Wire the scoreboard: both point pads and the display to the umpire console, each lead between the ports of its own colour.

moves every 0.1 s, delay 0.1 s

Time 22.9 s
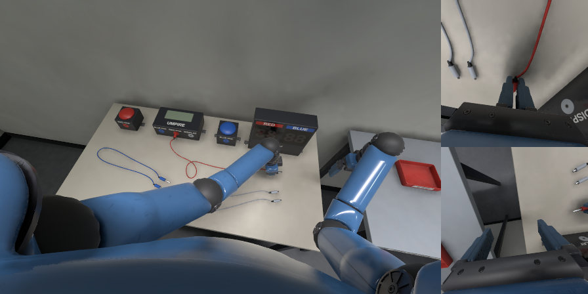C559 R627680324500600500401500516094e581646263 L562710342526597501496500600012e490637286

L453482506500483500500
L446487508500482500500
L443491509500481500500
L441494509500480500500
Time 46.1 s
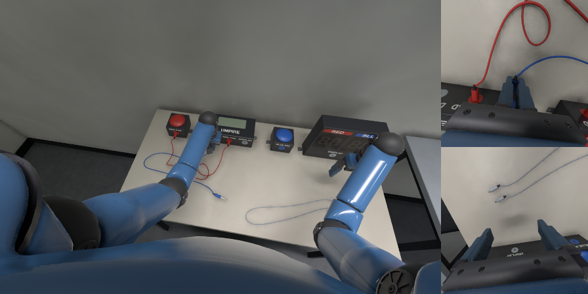C559 R627680324500600500401500516094e582646263 L492708373501600507401500516012e468641293

L501500506
L501500506
L501499506
hold
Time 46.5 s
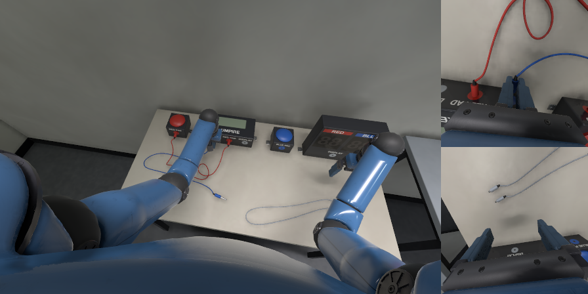C559 R627680324500600500401500516094e582646263 L493708376501600507401500516012e468640296

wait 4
L501499500
hold
hold
L502499504
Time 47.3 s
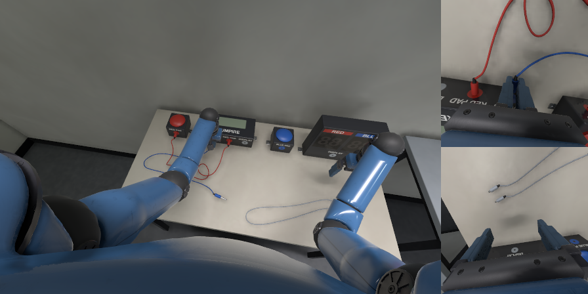C559 R627680324500600500401500516094e582646263 L493708376501600506401500516012e469639296

L503499509
L503499512
L503499513
L503500513
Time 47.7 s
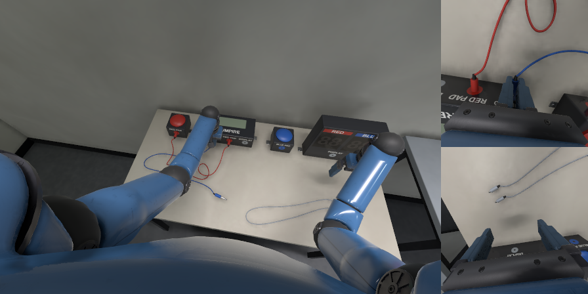C559 R627680324500600500401500516094e582646264 L494708379501600505401500516012e470637301

L504500516
L504500520
L504500520
hold
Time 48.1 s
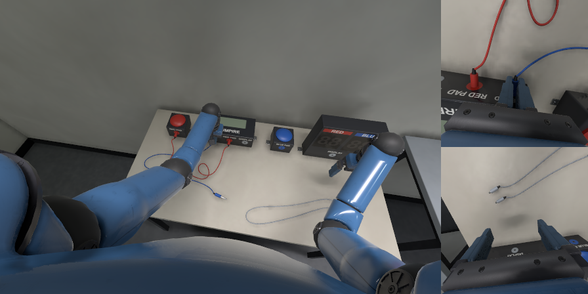C559 R627680325500600500401500516094e582646264 L494708383500600503401500516012e471633306

hold
hold
hold
L503500511
